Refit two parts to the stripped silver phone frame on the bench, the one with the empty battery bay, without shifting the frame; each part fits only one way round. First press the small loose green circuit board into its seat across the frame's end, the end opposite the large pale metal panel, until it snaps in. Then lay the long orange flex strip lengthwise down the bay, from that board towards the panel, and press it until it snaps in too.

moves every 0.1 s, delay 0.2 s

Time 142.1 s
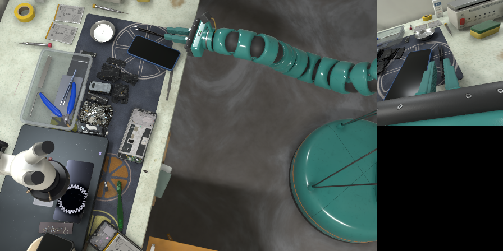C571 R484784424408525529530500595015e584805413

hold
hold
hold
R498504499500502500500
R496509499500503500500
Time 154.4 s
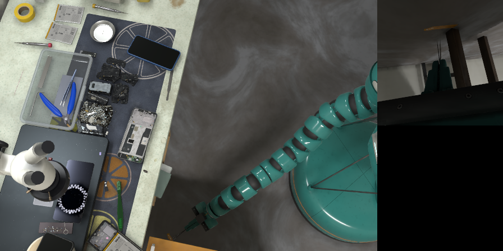C571 R502950288430556456553500415001e593903347

hold
hold
R497509490500501501500
R493518482499502502500
R495520484499502502500
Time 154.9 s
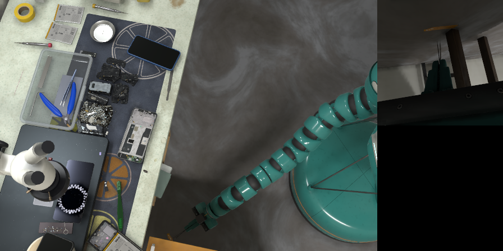C571 R502950288429556456553500415001e592903346

R497516490
R501515496499501501500
R500508499
R501506501
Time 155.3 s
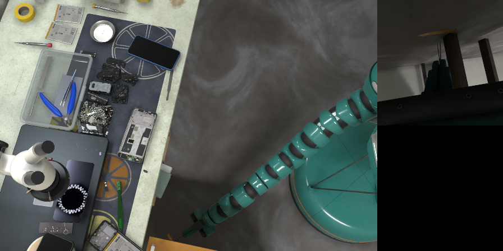C571 R500958282427553457551500414001e589903340

R500503500
hold
hold
hold
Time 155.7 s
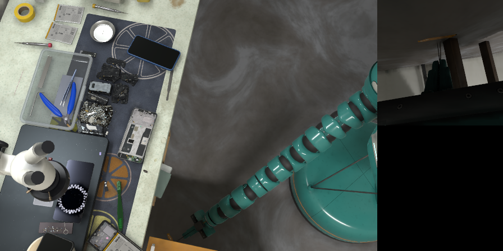C571 R500960281427552456551500414001e589903338

hold
hold
hold
R501500501
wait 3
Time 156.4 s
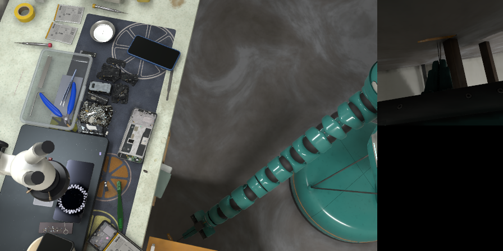C571 R500960282427552457551500414001e589904339

R501501501
R501502501
R501502501
R500501501501500499500
hold
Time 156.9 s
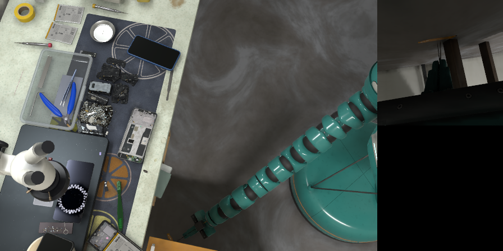C571 R500961282426552457551500414001e589904339

hold
hold
hold
hold
hold
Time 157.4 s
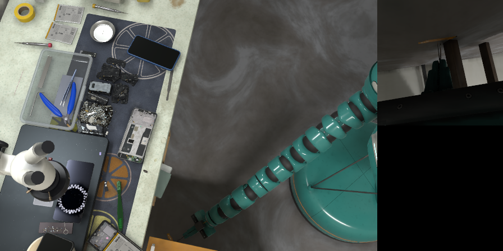C571 R501961282427553457551500414001e589904339

R502500501e499499503
R504500501500501499500e502502504
R505499501500501499500e503504503
R505498500501501499500e505503501
R504499502e503503501
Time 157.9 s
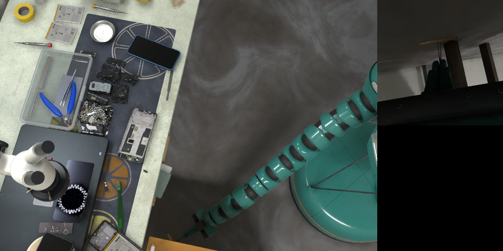C571 R502961282427553457550500414001e590905340

R504499500500501499500
R503499501500502500500
R503499500500502500500
R504499500
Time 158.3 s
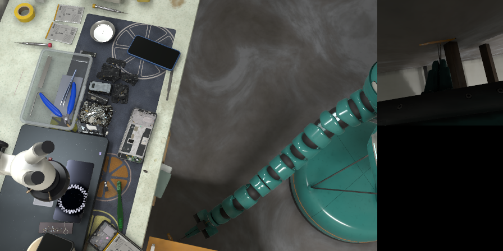C571 R503961283427555459548500413001e592906340

R503499501501501499500
R504499501501501499500
R505498501
R505499501500501500500
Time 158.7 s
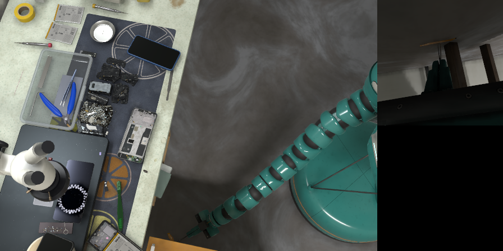C571 R505961283427556461547500412001e594907340

R503498501500502499500
R505499500
R505499501501501499500
R505501501501501499500e503499500
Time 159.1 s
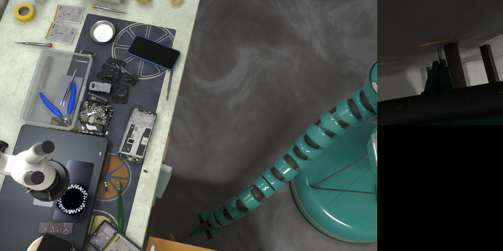C571 R507960283427557462545500411001e596908340

R504500501e502498501
R502500501500501500500
hold
hold
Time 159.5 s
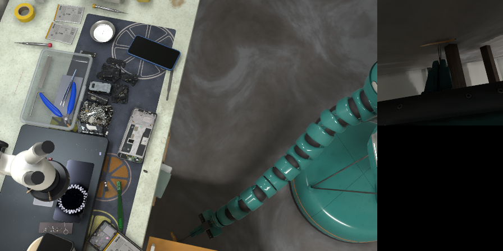C571 R508960284426557464544500410001e598908340

hold
hold
Re494493502
hold
Re492489504
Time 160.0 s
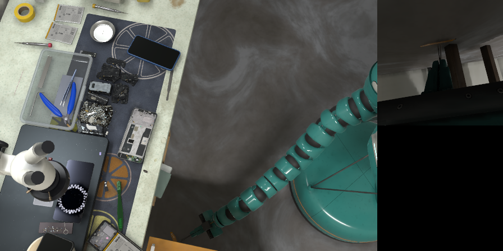C571 R508961284426557464544500410001e597907340

R500499500e490487504
Re490488504
Re490488503
hold
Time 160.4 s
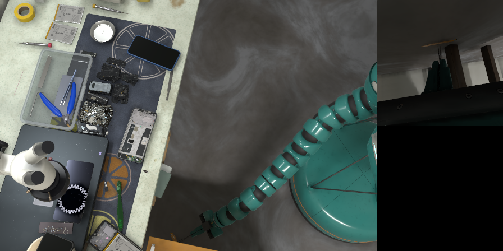C571 R508961284426557464544500410001e595904341

Re490487503
R500499500500500499500
R503499501
R504498501
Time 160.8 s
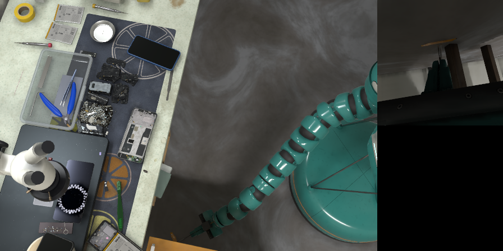C571 R508961284426557464544500410001e591899342

R505499501
R505500502500501500500
R507500502
R508500502
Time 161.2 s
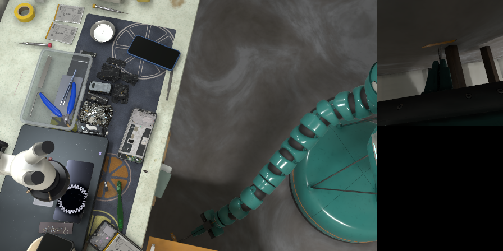C571 R510960284427558464543500410001e593900343

R508500504
R508499503
R508500503
R509501502
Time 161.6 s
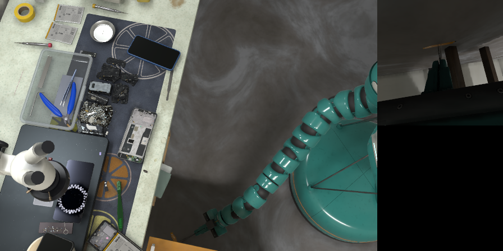C571 R513960286426558465543500410001e596901345

R508501503500501500500
R507500504
R508499503
R508499503
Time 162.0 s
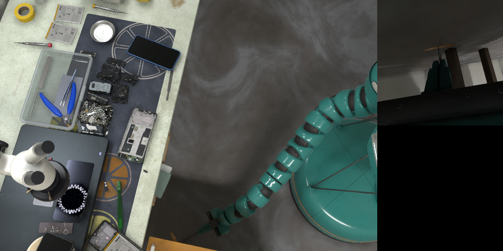C571 R517961287426558465542500409001e601903346

R507499502500501501500
R505499502
hold
R501499500
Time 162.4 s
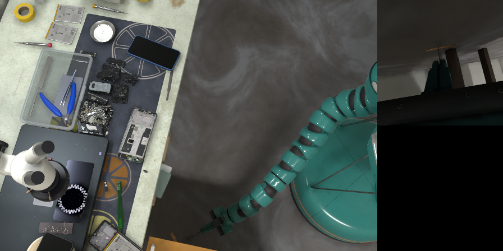C571 R520961288426558466542500409001e606905346

R501499499
hold
hold
R499497500501499500500
R498493500503497501500
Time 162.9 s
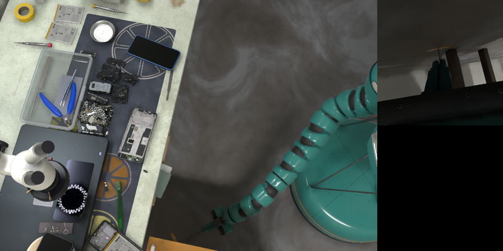C571 R520961288426558466542500409001e606905346

R496491499506494503500
R494490499509491505500
R492491498514486506500
R491494498518482507500
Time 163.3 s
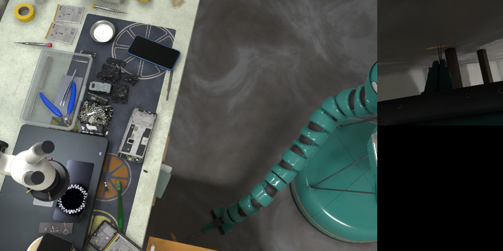C571 R519958288426557465547507412001e603902348

R488495499520479509500e469476508
R488496499522478509500e473478503
R487495498523477510500
R488498497523477509500
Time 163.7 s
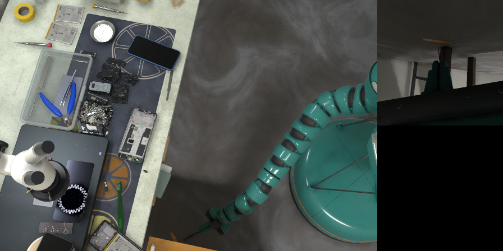C571 R515956287429558461565534432001e591893350

R487498497522477509500
R487499498522478509500
R487499497521479509500
R489500496520480509500
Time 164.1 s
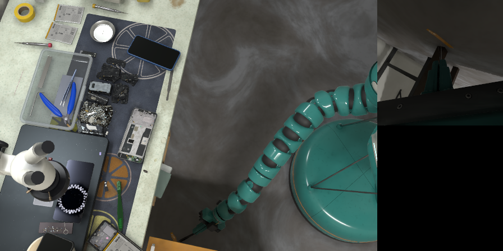C571 R509955286433562458574561472001e581882346

R491502496517483507500
R493503498514486506500
R495504499511490504500
R497504499508493503500
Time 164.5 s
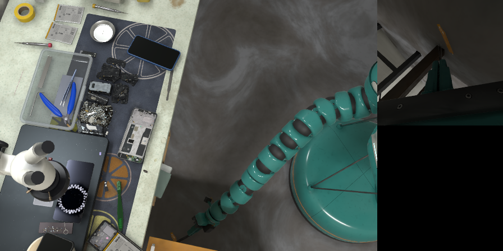C571 R505956284437565457568572510001e576878339

R499503499505496502500
R499503500502498501500
hold
hold
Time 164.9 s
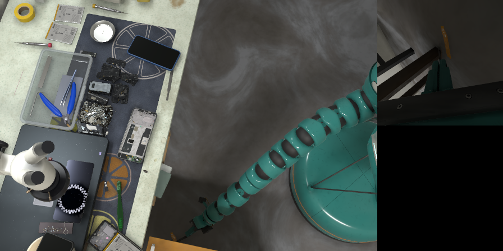C571 R503958284439567458564573524001e576878336

R501499500
hold
hold
R500501500
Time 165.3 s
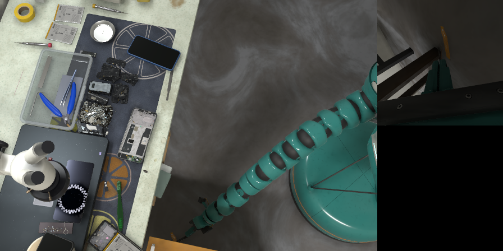C571 R503959284439567457564573524001e576878336

R500502500
R501502500501500500500
R501502501
R502502501
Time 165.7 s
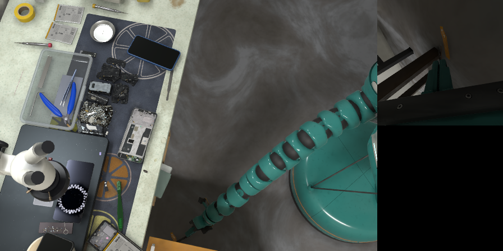C571 R503959283439567457564573524001e576878335

R502503502500500499500
R503503502
R504502502501500498500
hold
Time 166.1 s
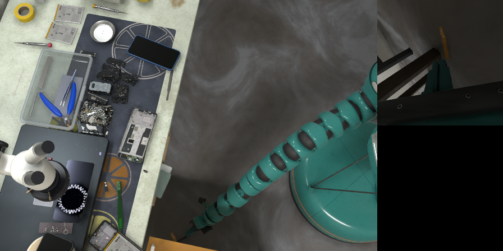C571 R504960284439567457564573524001e576879335

R504500501501500498500
R505499502
R505498502501500498506
R504498503501500497500
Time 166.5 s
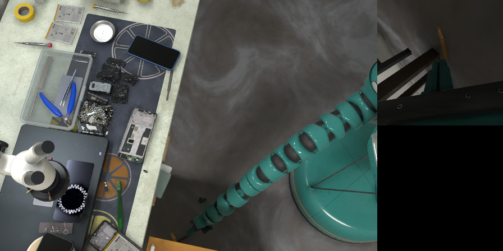C571 R504960284440568458565572525002e576878334

R505498501501500497500
R505498502502500497500
R504499504e502493494
R505498502501500497500e503494494
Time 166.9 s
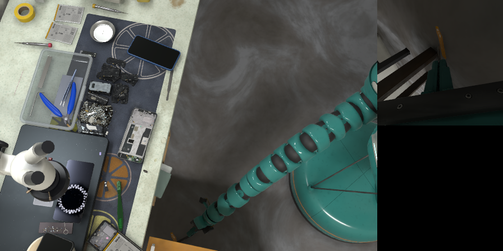C571 R505960284442570458567570525002e576875333

Re503494498
R505500502501500497500
R505499502
R505498502502500497500
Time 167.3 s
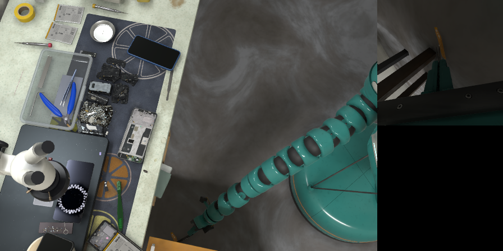C571 R506959285444572459568568525002e577874331

R505500503
R505500503502500497500e501497497
Re503497498
R504499503501500498500
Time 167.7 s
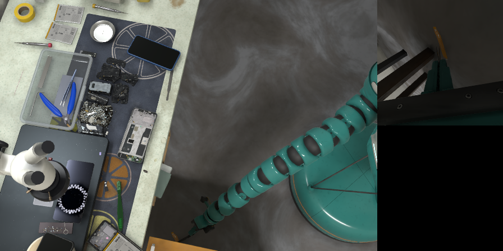C571 R507959285445573460570566526002e577872330

R504500503501500498500
R504499502501500498500
R504498502501500497500
R504498502
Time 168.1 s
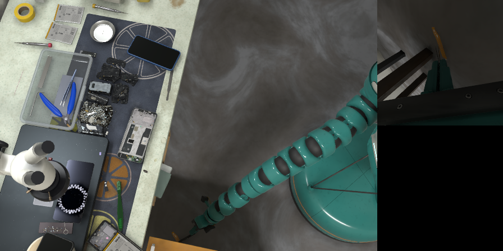C571 R508959285447575461571565527002e577871330

R504498503501500498500
R504500502501500497500
R503499501
R504498501501500498500
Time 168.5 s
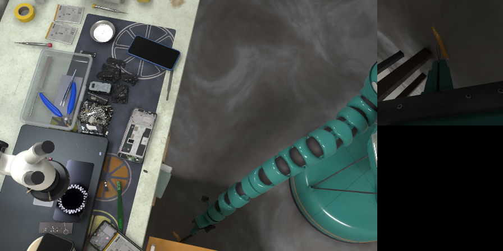C571 R509958286449577461573563527002e577869330

R504499503501500497500
R504499502
R503499502501500498500
R504498501501500498500
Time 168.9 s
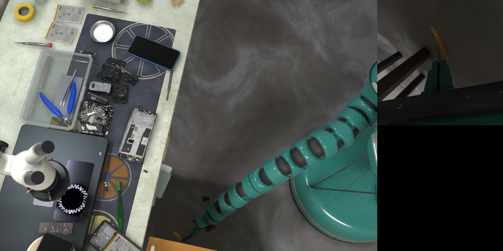C571 R510958286451578462575560528002e577868330

R503499502501500497500
hold
hold
hold
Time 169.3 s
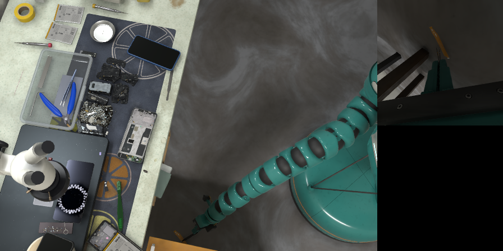C571 R511957287452580463576558528002e577867329

R502499501
R503499501
R504499502501499499500
R506501503501499498500
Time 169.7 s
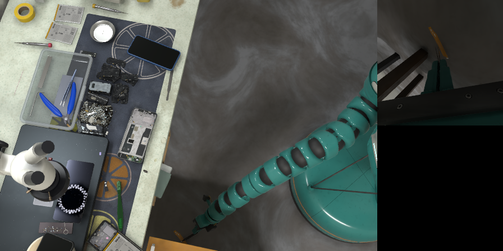C571 R511957287452580463576559528002e577866329

R506500503501500498500
R506501504
R506501503501500498500
R506501503
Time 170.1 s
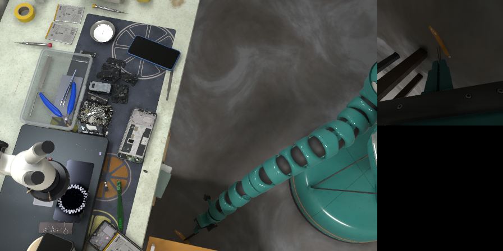C571 R513957287453580463577558529001e576864329

R506500502501500498500
R506500503e503498499
R505500503501499498500e503499500
R505499503e503499499
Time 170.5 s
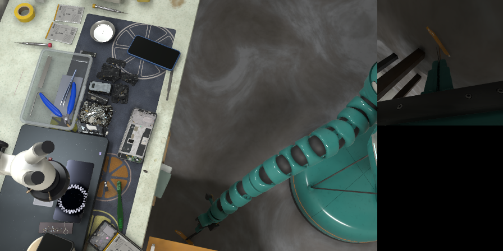C571 R515957288454581464578556529002e577863329

R506501503501500498500
R506499503
R505500503
R505499503500500498500
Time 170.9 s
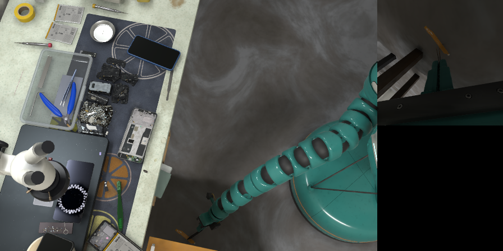C571 R517957289456582464578555529002e578862329

R506501504
R506502504501500498500
R506501503
R506500503501499498500e500497501
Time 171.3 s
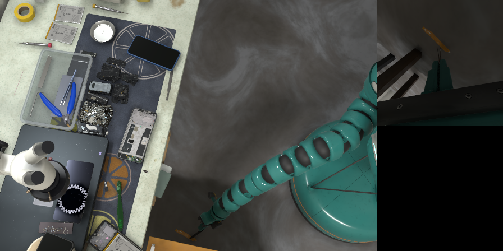C571 R518956290457583464579554529002e578861329

R506501503e504500500
R505501503501500498500e503499499
R505501503e501498500
R506500503501500498500e502497500
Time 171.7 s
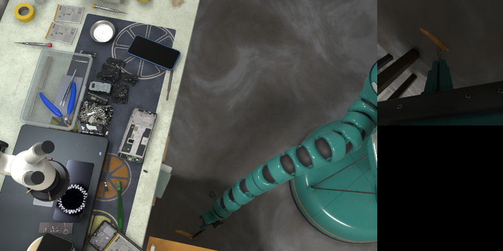C571 R520956291458584464579553530002e580860329

R506501503e504501500
R504501504e503500501
R505502502501500498500e503500499
R506501502e501499500
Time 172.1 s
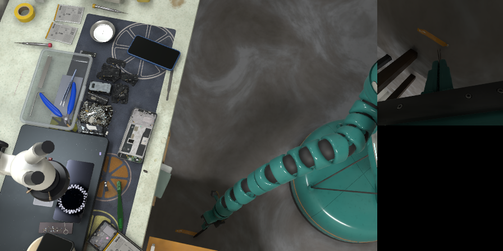C571 R522956292459584465580552530002e581859330

R506500503e502499501
R506501502501500498500e502500500
R505501503e504503499
R505500502e503500500
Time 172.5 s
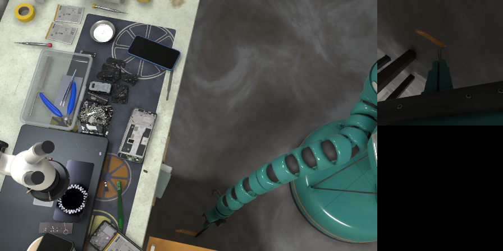C571 R524956293460585466581551530002e583859330

Re501500500
hold
hold
R501497500e502501499
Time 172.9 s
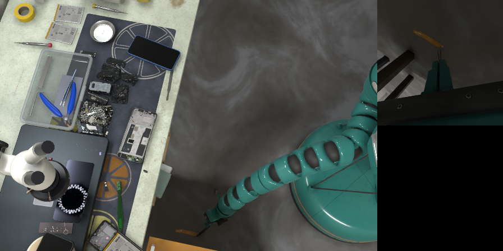C571 R525956293460585466581550530002e584859330

R501494500e503499499
R498491501500498500500e505499501
R496491503500497501500e504500503
R496494503499495503500
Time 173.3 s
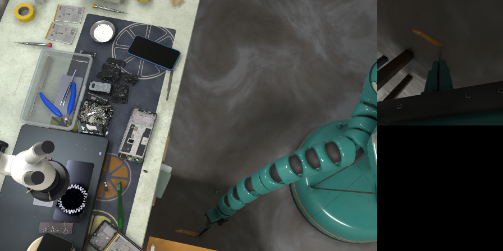C571 R525954293462586466582549531001e585858330

R494497504499493504500
R492498505498491505500e500510510
R489499507498490506500
R487500508497488507500
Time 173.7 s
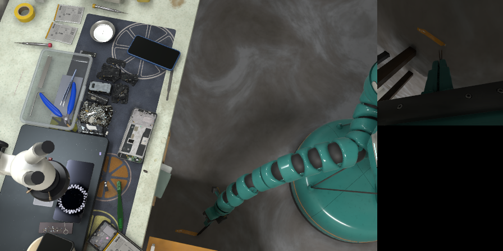C571 R523953295461584462577552537001e586861333

R487501508497487508500
R485500508497486509500
R485502508497486509500
R485504508497486508500
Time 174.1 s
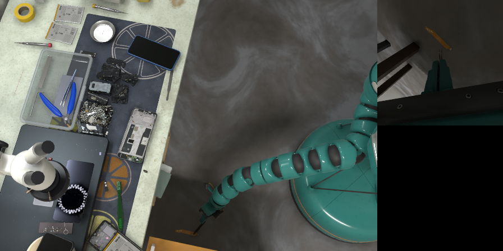C571 R518953298461579452564561548001e588873339

R486505508497486508500
R488506507496487507500
R488507507496488506500
R489507506497490505500
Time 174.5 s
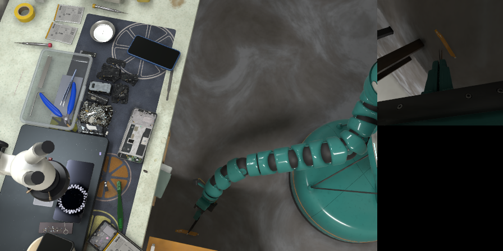C571 R512955301463573442545568557001e584887351

R491506505497492505500
R493506504498494504500
R495504503499496502500
R498503502499498501500
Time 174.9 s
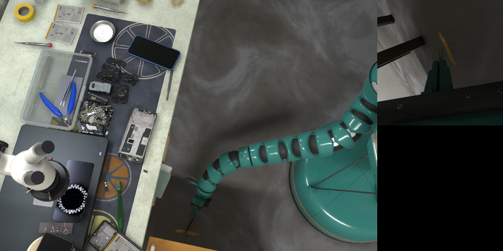C571 R507958303467568435532573560001e578894359

hold
R500502502
R500502502
R501503502
